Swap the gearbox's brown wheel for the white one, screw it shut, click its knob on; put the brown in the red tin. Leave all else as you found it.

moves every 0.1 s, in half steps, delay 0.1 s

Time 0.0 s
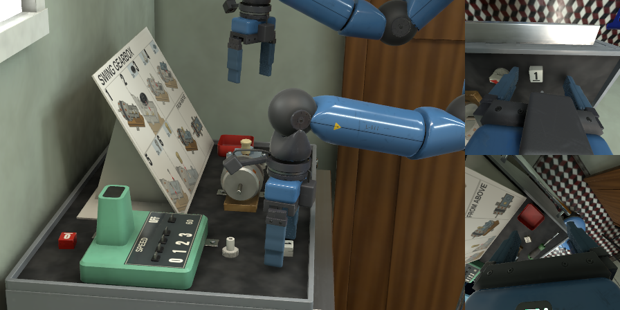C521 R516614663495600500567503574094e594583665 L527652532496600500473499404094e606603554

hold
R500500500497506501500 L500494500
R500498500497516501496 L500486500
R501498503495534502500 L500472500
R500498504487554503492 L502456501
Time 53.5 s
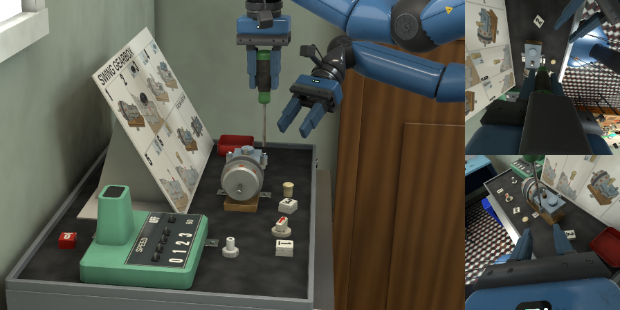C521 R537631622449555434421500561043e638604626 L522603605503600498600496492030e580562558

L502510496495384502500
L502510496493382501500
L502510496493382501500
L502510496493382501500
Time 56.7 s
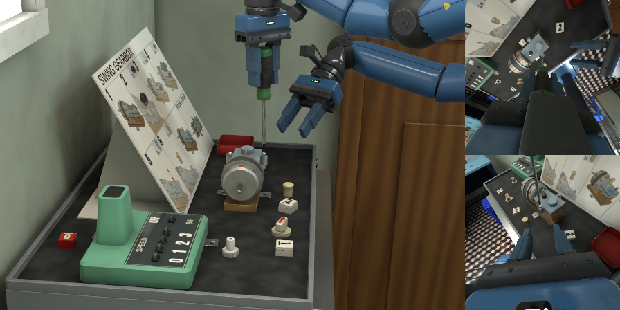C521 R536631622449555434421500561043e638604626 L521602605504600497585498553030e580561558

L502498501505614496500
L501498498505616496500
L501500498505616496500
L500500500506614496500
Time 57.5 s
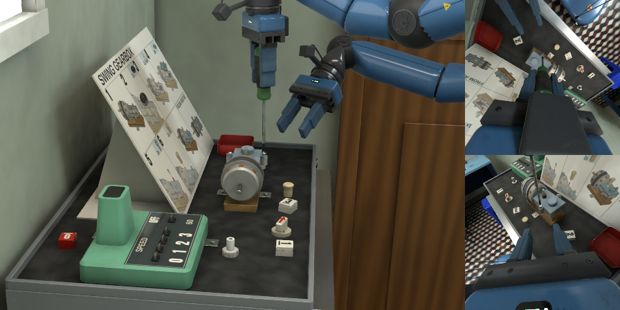C521 R536631622449555434421500561043e638604626 L521602605504600496534495406030e580561558

L500500500505600496500
L501502498504582497500
L501506498503548499500
L504512497500512500500
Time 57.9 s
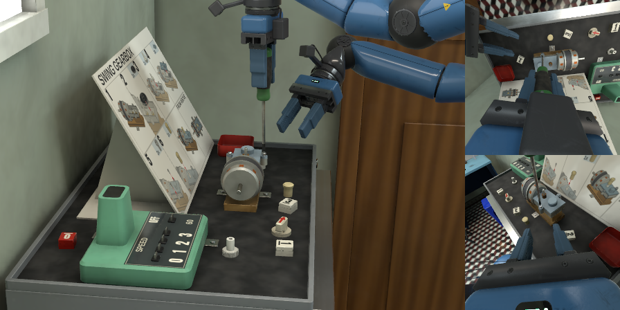C521 R536631622449555434421500561043e638604626 L521602605504600496460498408030e580561558

L504510497500482500500
L504510497499458502500
L504512497497430501500
L503510499495408502500
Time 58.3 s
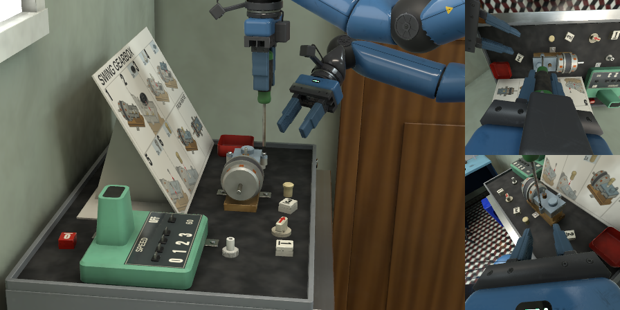C521 R537631622449555434421500561043e638604626 L522603605503600497475498403030e580562558

L503510499495396502500
L501510498495390502500
L501510498495388502500
L501510498495388502500
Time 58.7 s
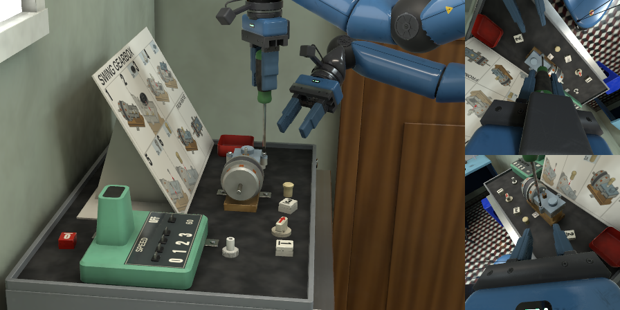C521 R537631622449555434421500561043e638604626 L522603605503600497552496414030e580562558

L502510496495388502500
L502510496495388502500
L502510496495388502500
L502510496495388502500
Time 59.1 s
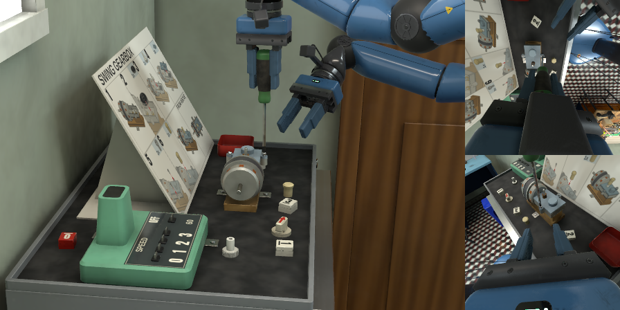C521 R537631622449555434421500561043e638604626 L522603605504600498598496483030e580563558

L501510498495390502500
L501510498495390502500
L502510496495388502500
L502510496495388502500
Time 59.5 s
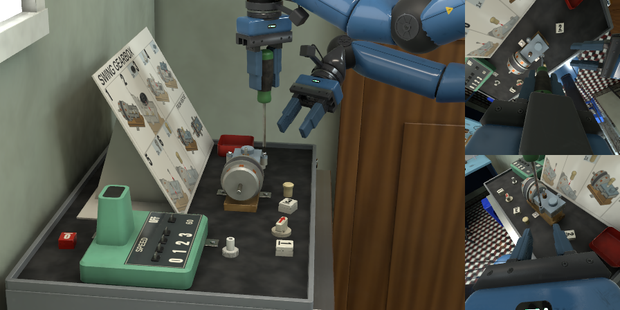C521 R537631622449555434421500561043e638604626 L522603605503600498578499562030e580563558

L502510496493388501500
L502510496493388501500
L502510496495388502500
L502510496495388502500
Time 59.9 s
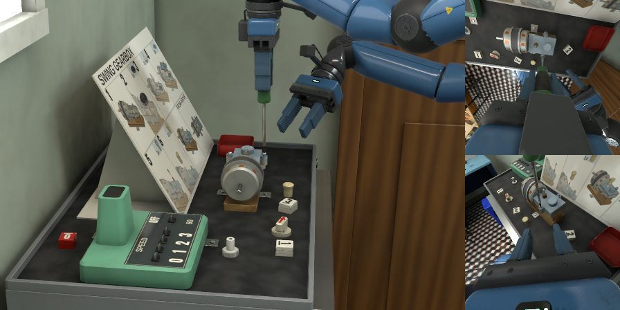C521 R537631622449555434421500561043e638604626 L522603605503600498505502600030e580563558

L502510496495388502500
L502510496495388502500
L502510496495388502500
L503510499496392500500
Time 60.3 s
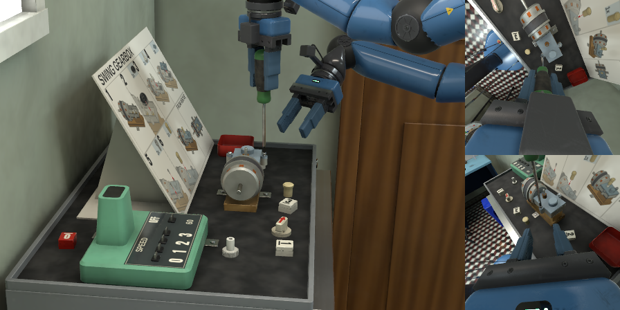C521 R537631622449555434421500561043e638604626 L522603605503600498428504570030e580563558

L501508498496402500500
L501506498496420500500
L501506498496454500500
L503506499498484499500
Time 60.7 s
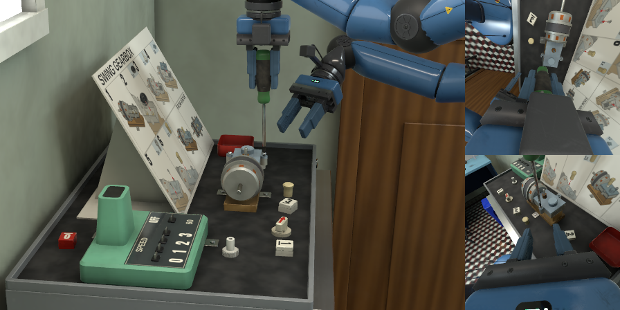C521 R536631622449555434421500561043e638604626 L521603605503600497401504511030e580563558

hold
hold
L500496500499502497500
L497488501499508497500
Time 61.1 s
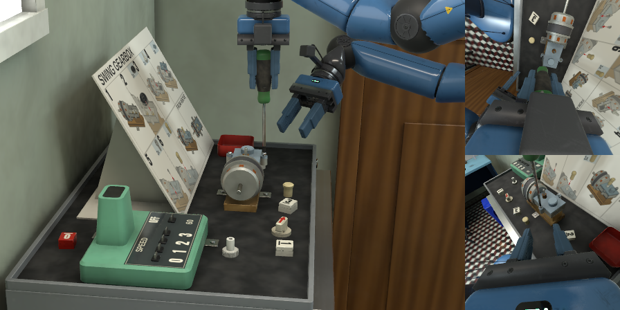C521 R536631622449555434421500561043e638604626 L522603605503600497400503508030e580563558

L497486501501520498500
L499490502503536499500
L498494499503564499500
L496494498503588499500
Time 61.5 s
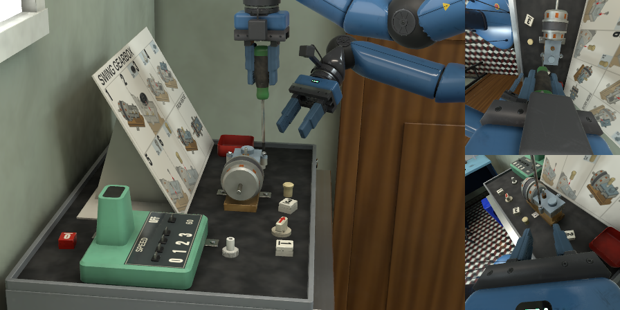C521 R536631622449555434421500561043e638604626 L521601605504600497403505525030e579561558

L494496499504602497500
L491496500504608497500
L488496501505608498500
L487496500505608498500
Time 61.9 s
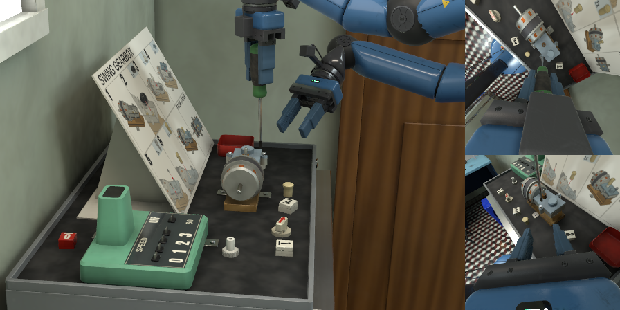C521 R536631622449555434421500561043e638604626 L519600605503600497455504589030e579560558

L487494500503608499500
L488494501503608499500
L488496501504608500500
L487498500504608500500
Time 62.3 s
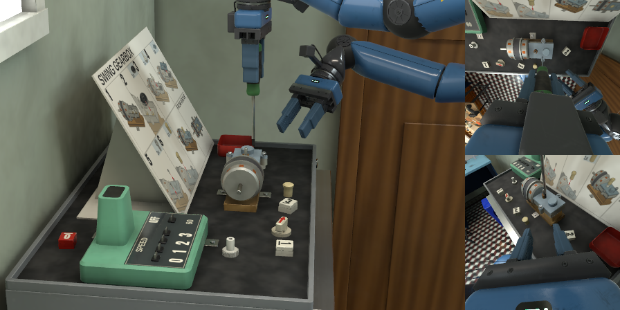C521 R536631622449555434421500561043e638604626 L516600605502600498536501593030e577557559

L487498500503608499500
L487498500502608501500
L486498502502608501500
L487500500502608501500
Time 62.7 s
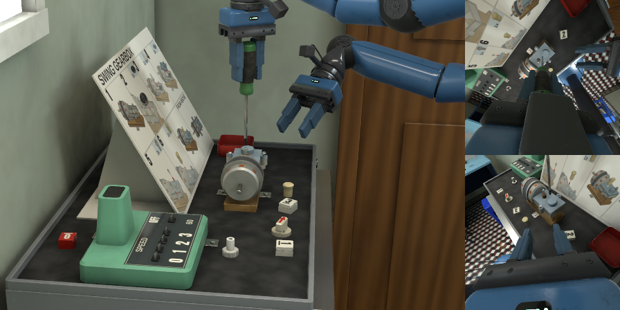C521 R536631622449555434421500561043e638604626 L513600605501600499589499545030e576554558

L487500500502608501500
L487502500501608503500
L487504500501608503500
L489504499501608503500
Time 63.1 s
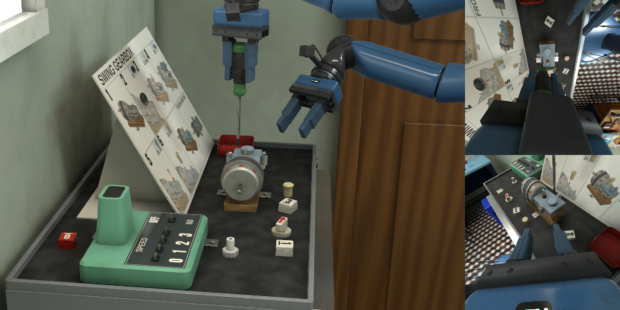C521 R536631622449555434421500561043e638604626 L510600606500600500589500454030e574551559

L489502499501608503500
L491504500499608502500
L493504501499610502500
L496506500499608502500
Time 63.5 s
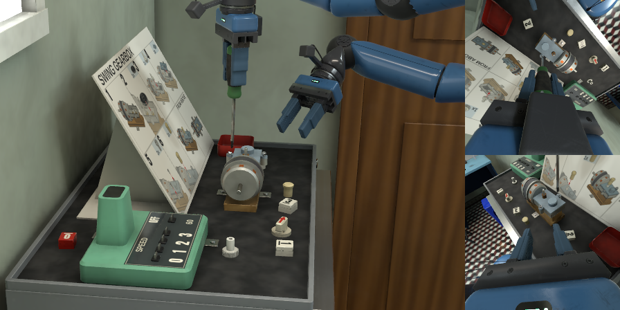C521 R536631622449555434421500561043e638604626 L507601606499600501526501403030e573549558

L496504498499596502500
L498504499499578502500
L500510500500544500500
L503514499500510500500
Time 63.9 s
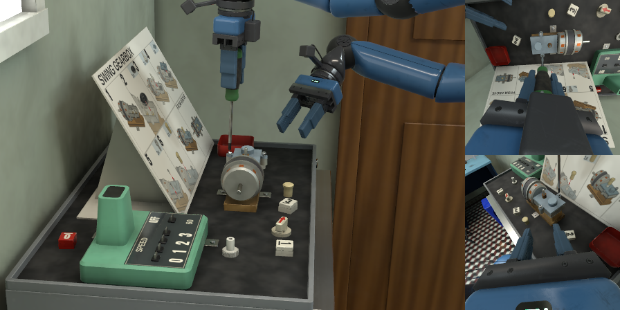C521 R536631622449555434421500561043e638604626 L507603605498600501461500408030e573549558

L504510497500482500500
L504508497500458500500
L504510497501428498500
L504510497502402496500
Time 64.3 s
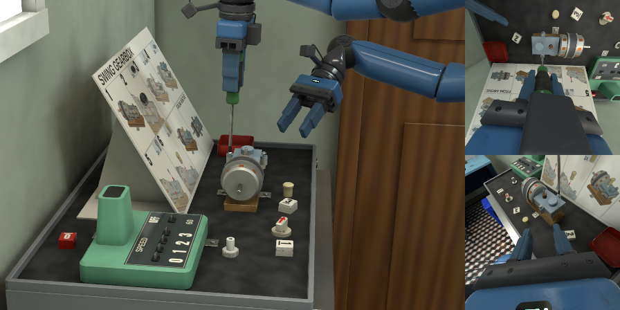C521 R537631622449555434421500561043e638604626 L507604605497600502481501402030e573550558

L503510499502390496500
L503510499502384496500
L501510498502382496500
L501510498502384496500
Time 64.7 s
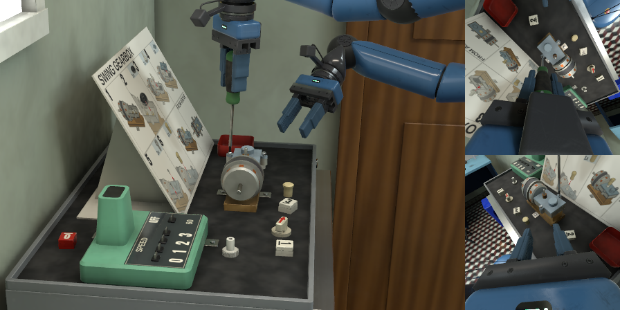C521 R537631622449555434421500561043e638604626 L507604605497600502561503421030e573551558

L501510498500384496500
L501510498500382496500
L502510496502382496500
L502510496502382496500
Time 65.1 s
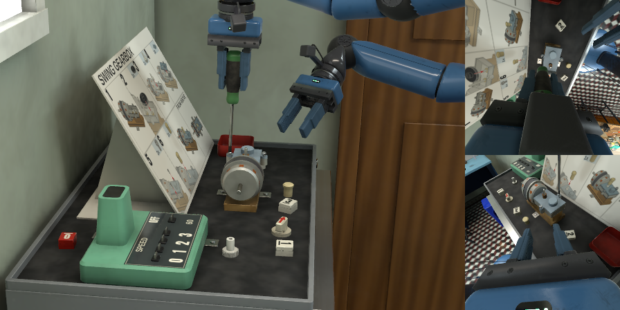C521 R537631622449555434421500561043e638604626 L507604606498600502600502497030e573550558

L502510496502382496500
L502510496500384496500
L502510496500384496500
L504510497500382496500
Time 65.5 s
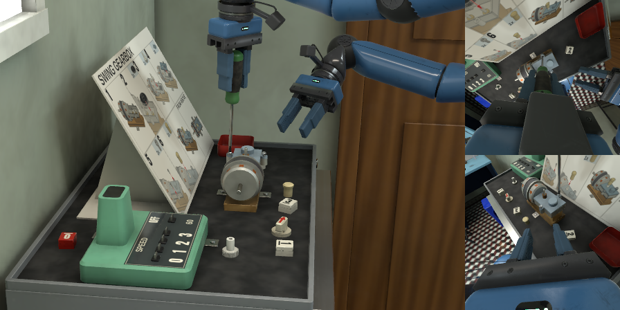C521 R537631622449555434421500561043e638604626 L507604605498600503565500576030e573551558

L504510497500382496500
L504510497500382496500
L504510497502382496500
L504510497502382496500
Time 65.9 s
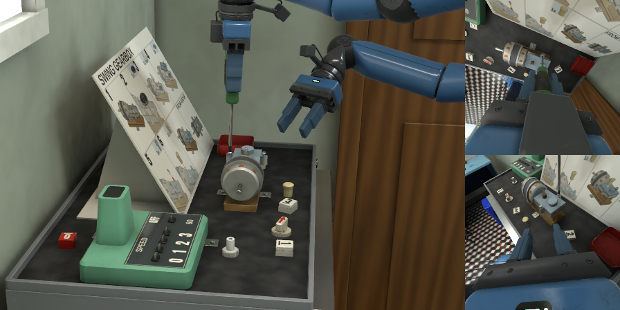C521 R537631622449555434421500561043e638604626 L507604605497600502493498600030e573551558

L502510496500384496500
L502510496500386496500
L504508497500398496500
L501506498500416496500
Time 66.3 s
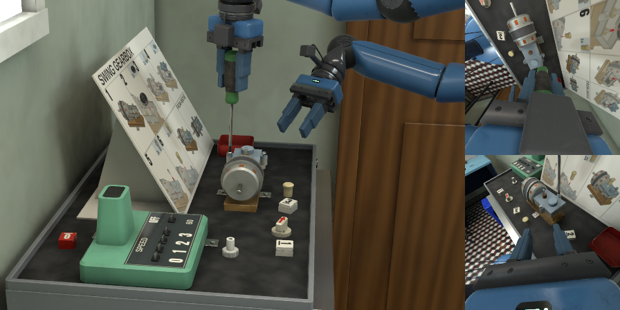C521 R537631622449555434421500561043e638604626 L507604605497600502419496558030e573551558

L501506498499450497500
hold
hold
hold
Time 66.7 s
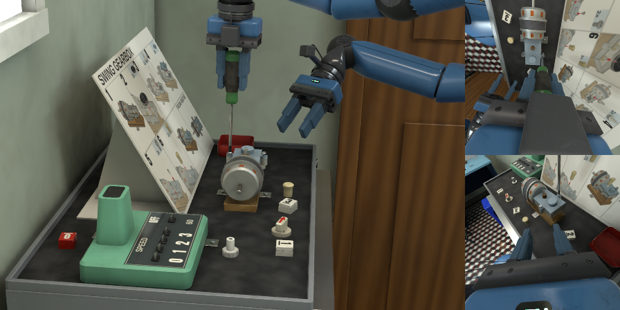C521 R537631622449555434421500561043e638604626 L507604605498600502403497522030e573550558

L501496498498502499500
L500488500498508499500
L500488500498522499500
L500494500500538500500
L500496500500566500500
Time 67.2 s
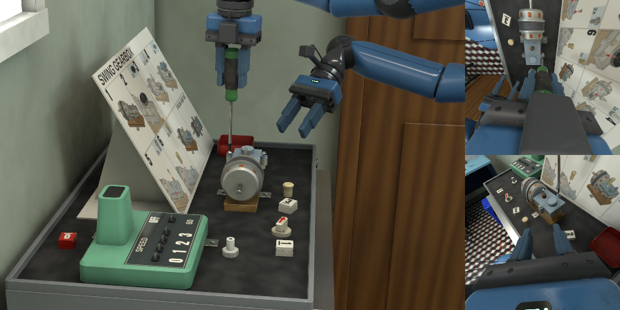C521 R536631622449555434421500561043e638604626 L506603605498600501405498531030e573549558

L500496500499594502500
L502498501499608502500
L502500501497612501500
L500500500497614501500
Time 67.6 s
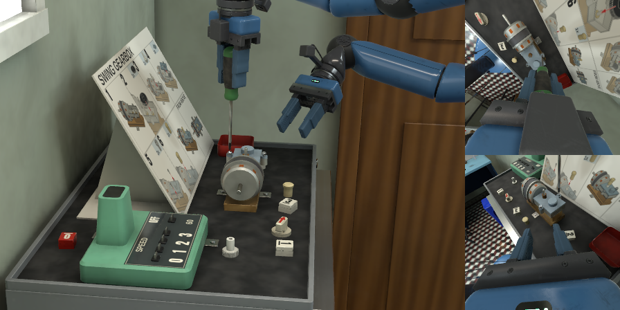C521 R536631622449555434421500561043e638604626 L506602606498600502443497582030e572549558

L500498500497616501500
L500498500497616501500
L502498501499614502500
L503498499499614502500
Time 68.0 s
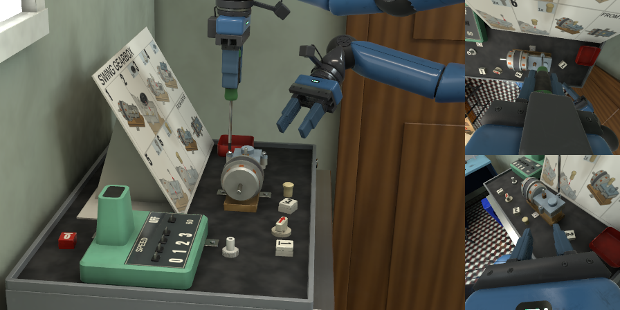C521 R536631622449555434421500561043e638604626 L506602606499600501528499596030e572548558

L501500498497616501500
L500498500497616501500
L500498500497614501500
L500500500497616501500
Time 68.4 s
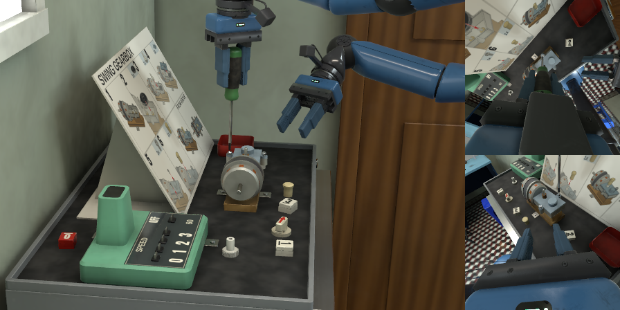C521 R536631622449555434421500561043e638604626 L506602606499600501592501539030e572548558

L502498501499616502500
L503498499499616502500
L501500498499614502500
L500498500499614502500
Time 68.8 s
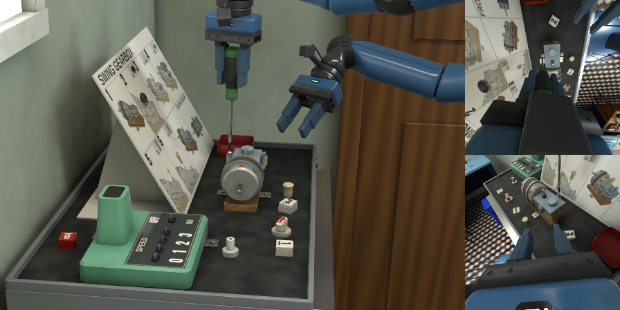C521 R536631622449555434421500561043e638604626 L506602606499600501588502452030e572548558

L500498500496616503500
L500498500496616503500
L502500501499612502500
L501500498500600500500
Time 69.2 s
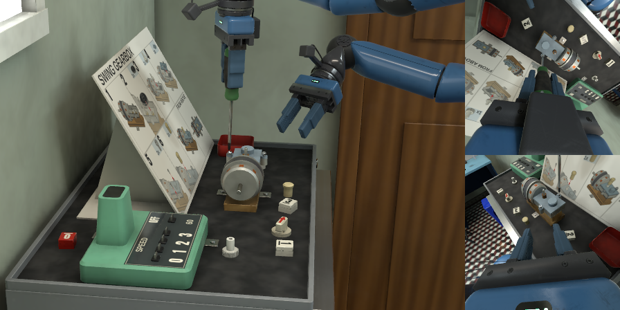C521 R536631622449555434421500561043e638604626 L506602606498600501529501404030e572548559

L501502498497582501500
L501506498499548502500
L503512499500512500500
L504510497501480498500
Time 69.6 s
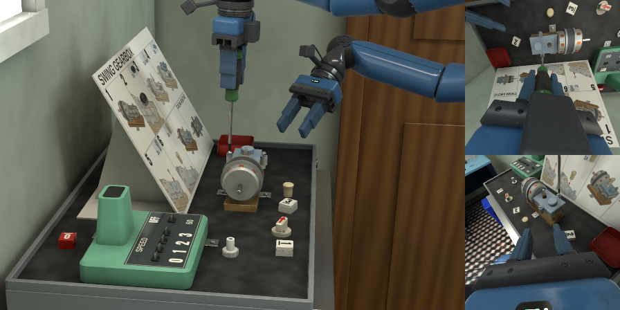C521 R536631622449555434421500561043e638604626 L507603606498600501459500409030e573549558

L504510497501456498500
L504510497501428498500
L504510497501404498500
L503510499502390496500
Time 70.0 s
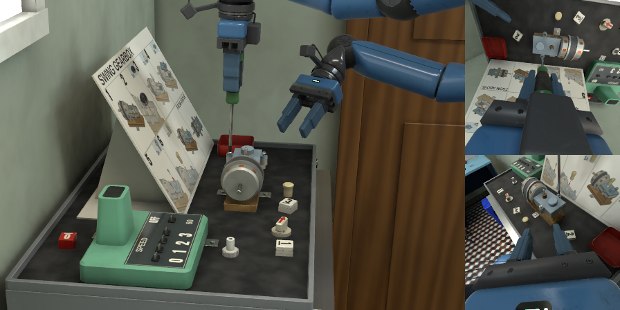C521 R537631622449555434421500561043e638604626 L507604605498600502490501400030e573550558

L503510499502384496500
L501510498502384496500
L501510498502384496500
L501510498502384496500
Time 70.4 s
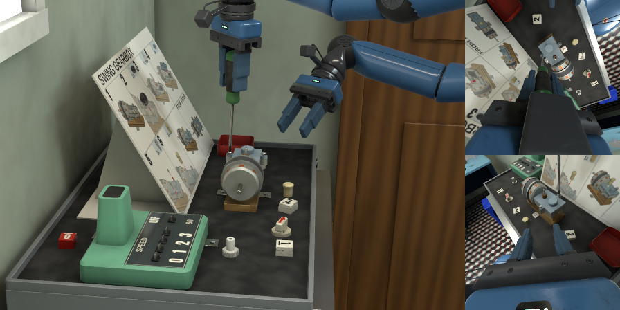C521 R537631622449555434421500561043e638604626 L507604605498600502569503428030e573551558

L501510498500384496500
L501510498500382496500
L501510498502382496500
L502510496501382498500
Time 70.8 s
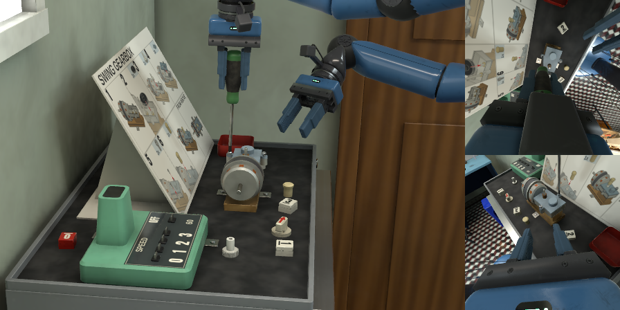C521 R537631622449555434421500561043e638604626 L507604606498600502600502508030e573550558

L502510496501382498500
L502510496502384496500
L502510496500384496500
L501510498500382496500
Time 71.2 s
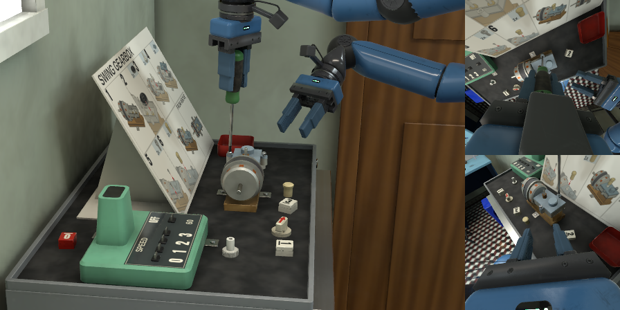C521 R537631622449555434421500561043e638604626 L507604605497600502565500576030e573551558

L502510496500382496500
L502510496502384496500
L504510497502384496500
L504510497500382496500
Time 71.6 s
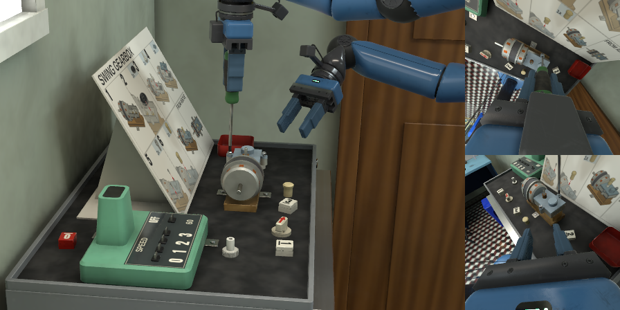C521 R537631622449555434421500561043e638604626 L507604605497600502471497596030e573551558

L504510497500384496500
L503508499500398496500
L501506498499418497500
L501506498499452497500
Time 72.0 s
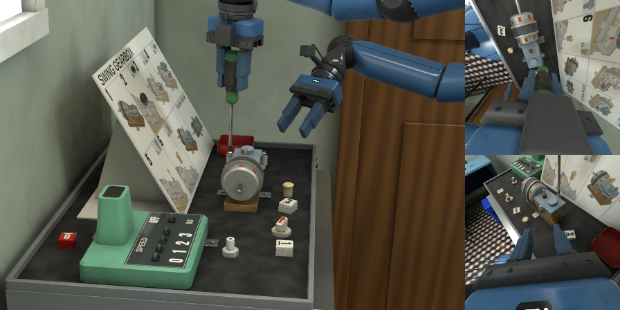C521 R537631622449555434421500561043e638604626 L507604605497600502409497542030e573550558

L502506496499482497500
hold
hold
L501496498498504499500
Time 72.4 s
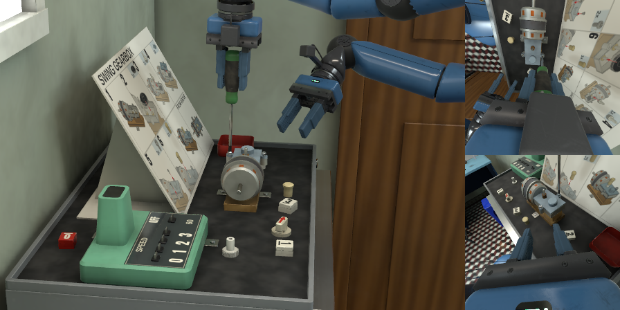C521 R536631622449555434421500561043e638604626 L507604605498600502402497522030e573550558

L500488500498510499500
L500488500498522499500
L500494500500538500500
L500496500499566502500
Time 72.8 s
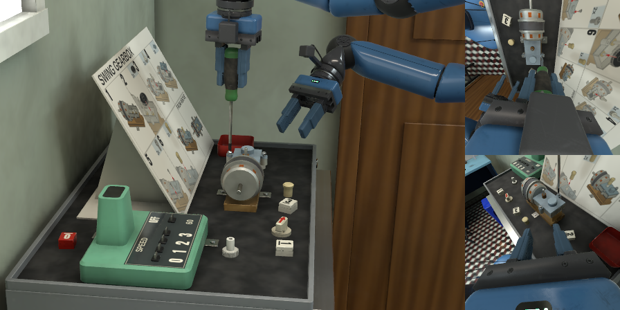C521 R536631622449555434421500561043e638604626 L506602605498600501405498531030e572548558

L500496500499592502500
L502498501497608501500
L500500500497614501500
L500500500497614501500
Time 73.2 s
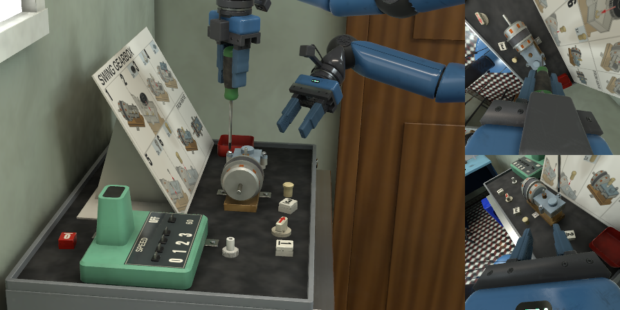C521 R536631622449555434421500561043e638604626 L506602605498600501435498576030e572548558

L500498500497614501500
L502498501497614501500
L502498501497616501500
L503498499497616501500
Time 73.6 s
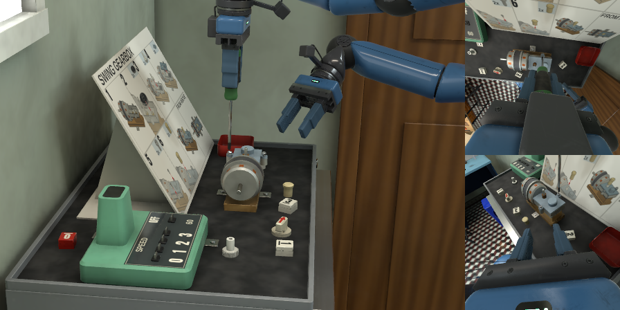C521 R536631622449555434421500561043e638604626 L506602606498600501528500596030e572548558

L501498498500616500500
L500500500500616500500
L500500500497614501500
L500498500496614503500
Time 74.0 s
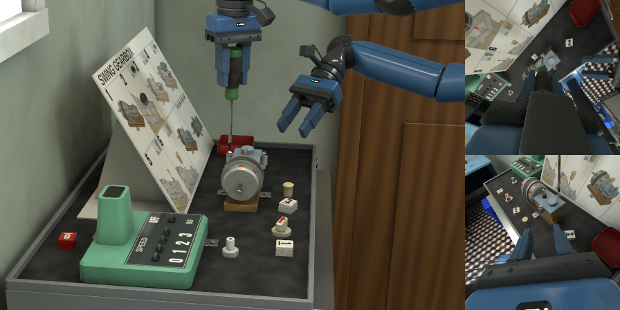C521 R536631622449555434421500561043e638604626 L506602606499600502593500538030e572548558

L502498501499616502500
L503500499499616502500
L501500498497614501500
L500498500497614501500
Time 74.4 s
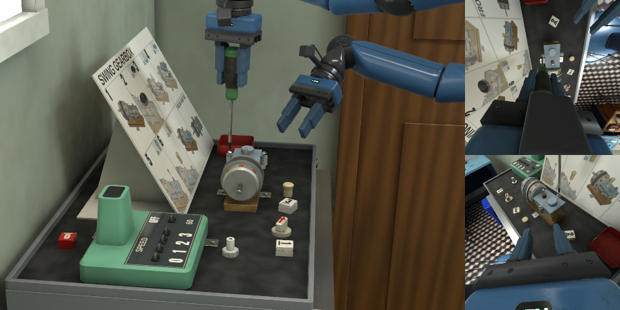C521 R536631622449555434421500561043e638604626 L506602606499600501588502452030e572548558

L500496500499616502500
L501500498499616502500
L501500498497612501500
L500500500499600502500
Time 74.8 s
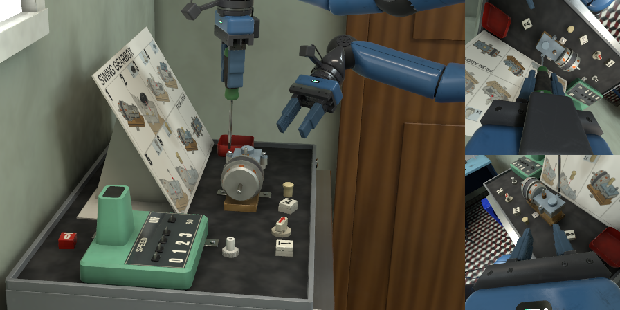C521 R536631622449555434421500561043e638604626 L506602606499600501518501402030e572548558

L502500501499582502500
L503508499499546502500
L503512499500512500500
L504510497500482500500
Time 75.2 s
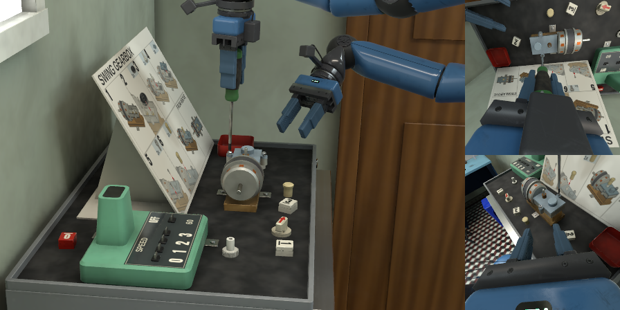C521 R536631622449555434421500561043e638604626 L507603606498600501460500408030e573549558

L504510497501456498500
L504510497501428498500
L504510497502404496500
L501510498502390496500
